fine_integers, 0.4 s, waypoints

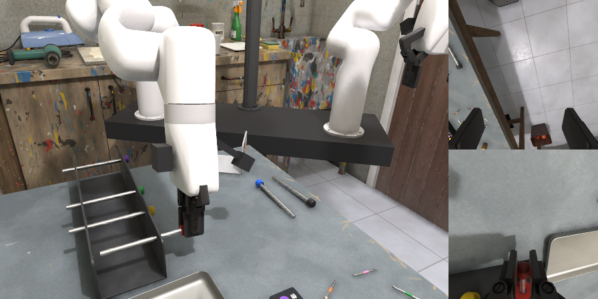R 717 19 68, 26 6 -96, 76 61 24, 15. L 449 406 247, 0 0 -100, -40 92 0, 89. Camera 1122 154 389, -88 -18 -43, -21 98 1
71737,1909,6777,12816,26242,2465,1451,44908,40622,24669,6446,-30745,40,8900

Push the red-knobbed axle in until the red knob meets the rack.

71970,1651,6820,12792,26209,2550,0,44907,40633,24667,6450,-30742,36,8900
